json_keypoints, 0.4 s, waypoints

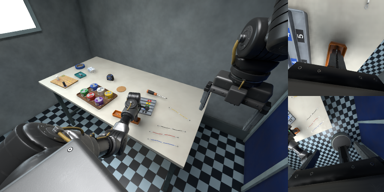R 456 39 474, 0 0 -100, 0 -100 0, 110. L 548 496 20, 0 0 -100, -96 -29 0, 3. Camera 116 55 754, 59 49 -64, 64 -77 0
{"right": {"points": [455.5, 39.5, 593.9, 455.5, 104.4, 473.8, 455.5, -25.6, 474.0]}, "left": {"points": [548.0, 495.8, 140.0, 536.5, 492.3, 20.1, 558.6, 499.0, 20.0]}}

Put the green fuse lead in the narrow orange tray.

{"right": {"points": [455.5, 39.2, 594.1, 455.6, 104.1, 474.0, 455.6, -25.9, 474.2]}, "left": {"points": [546.6, 494.7, 138.6, 530.8, 490.6, 18.5, 563.4, 500.5, 18.7]}}
